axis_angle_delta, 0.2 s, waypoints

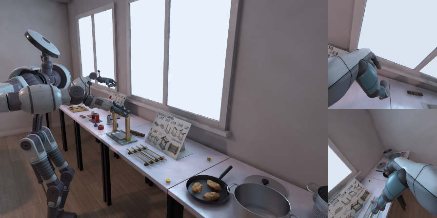R 630 -404 1239, 53 62 -57, 77 -64 2, 119, tips 22 -13 152, 30 129 153, 6 128 154. L 422 692 1212, 67 -47 -58, -58 -82 0, 28, tips 25 -25 133, 25 -92 135, 9 -55 93. Base. Camera 817 -1615 1577, 7 96 -26, 100 -6 3

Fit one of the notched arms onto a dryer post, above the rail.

right position: 3.3 9.1 -1.9; rotation: -0.23 -0.05 0.97 12.5; gripper: 9.7; thumb: 0.0 0.9 0.2; index: 0.0 -1.5 0.1; middle: 0.0 -1.8 0.0
left position: 0.1 0.0 -0.1; gripper: 2.8; thumb: 0.0 -0.1 0.0; index: 0.0 0.0 -0.1; middle: 0.0 0.0 -0.1
base: 0.0 0.0 0.0
